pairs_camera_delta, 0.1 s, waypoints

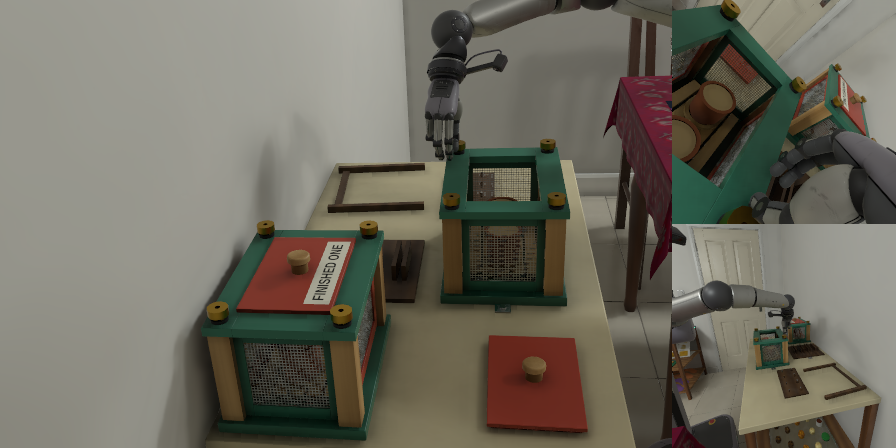R 190 -127 1318, 9 89 44, -35 44 -83, 22, tips 20 26 103, 20 61 105, 5 61 105, -9 34 56. Base. Camera 661, -9 -89 -44

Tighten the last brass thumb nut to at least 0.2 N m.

position x=+4 y=-5 z=+14 rotation rx=+0.0 ry=+0.2 rz=+0.2 grip=+3 thumb thumb_x=-11 thumb_y=-3 thumb_z=+1 index index_x=+0 index_y=-1 index_z=+0 middle middle_x=+0 middle_y=+0 middle_z=+0 ring ring_x=+0 ring_y=+0 ring_z=+0 | base forward=+1 left=+0 turn_left=+0.0
